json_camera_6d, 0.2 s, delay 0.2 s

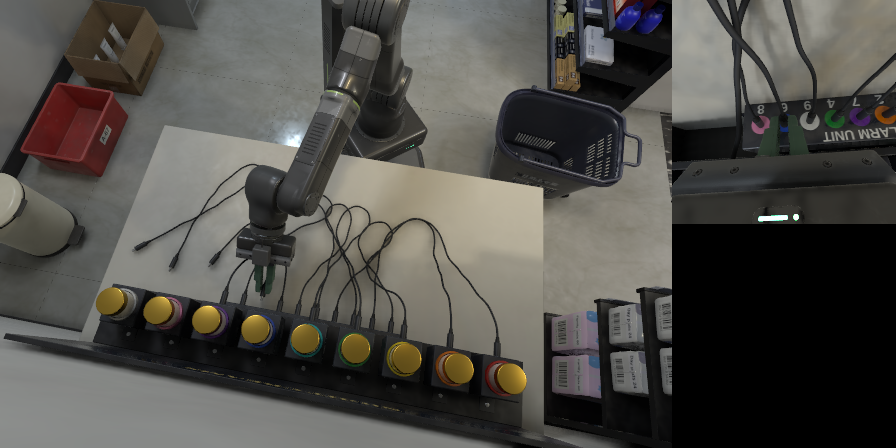R -154 132 826, -13 90 42, 98 17 -6, 10. Base. Camera 882, 1 -35 -94
{"arm": {"position": [-0.154, 0.132, 0.826], "rotation": [0.123, -0.410, 0.904, 0.983, 0.172, -0.056], "gripper": 0.010}, "base": [0.000, 0.000, 0.000]}

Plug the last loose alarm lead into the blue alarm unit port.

{"arm": {"position": [-0.155, 0.142, 0.831], "rotation": [0.123, -0.403, 0.907, 0.983, 0.172, -0.057], "gripper": 0.000}, "base": [0.000, 0.000, 0.000]}
